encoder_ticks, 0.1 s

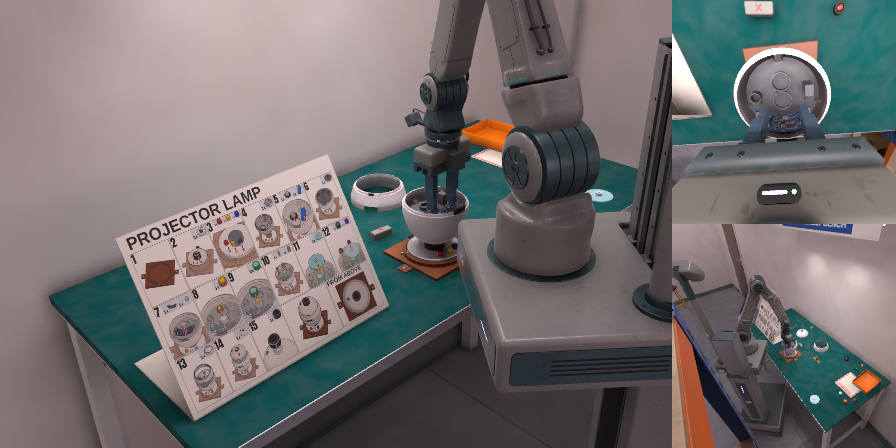R joints 70 22 1 140 -1 18 -18, 174 -297 131, 0 1 -100, -77 -63 -1, 43. Torso joints 590. Base. Camera 363 983 790, 1 -88 -48, -100 1 -5
2846,2302,2060,3645,2041,2247,1843,43,590,0,0,2048

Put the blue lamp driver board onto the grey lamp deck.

2839,2321,2054,3645,2039,2230,1850,53,590,0,0,2048
